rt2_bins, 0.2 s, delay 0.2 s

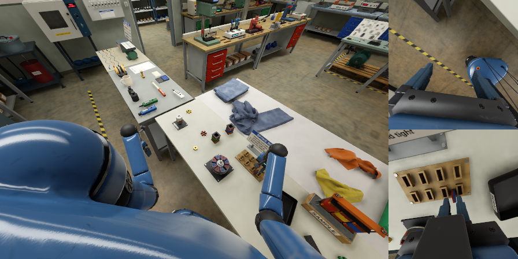R 547 -217 81, 0 0 -100, -50 -86 0, 18. L 342 495 131, 5 4 -100, -7 -100 -4, 94. Base. Camera 99 31 862, 57 25 -78, 40 -92 0

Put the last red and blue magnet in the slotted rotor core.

0 127 128 124 128 128 129 205 128 128 128 128 128 128 0 128 128 128
